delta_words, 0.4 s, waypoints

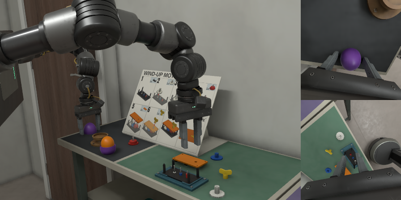R 94 327 837, 0 100 0, -90 0 -43, 30. L -300 457 1390, 0 100 0, -76 0 -65, 75. Camera 1271, -1 23 97, 100 6 0

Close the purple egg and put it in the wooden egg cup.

R right 0 L right 0 close 25
